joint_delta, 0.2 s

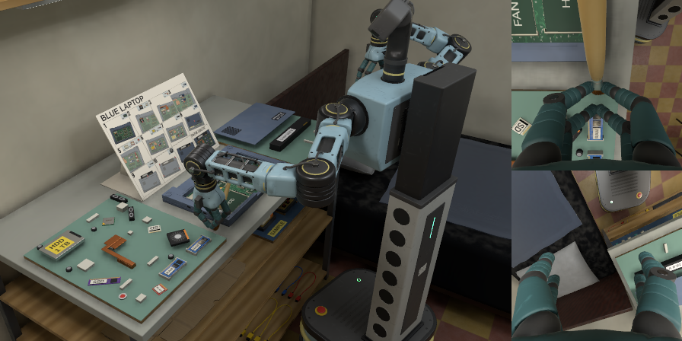R joints 113 85 -81 135 115 -110 -24, 300 -291 1043, 0 0 -100, 20 98 0, 112, tips 19 -66 131, 19 66 131, -19 66 131, -19 -66 131. L joints 95 127 -98 109 96 -89 -3, 220 554 877, 4 -17 -99, -97 -26 0, 6, tips 19 12 130, 19 -10 132, -19 -5 130, -19 5 129. Torso joints 636. Base. Camera -671 1227 1740, 62 -58 -53, -69 -73 0

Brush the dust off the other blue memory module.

Rr500500500 L497489503433506494444494t500487494i500520490m500515491r500485492 B500500500
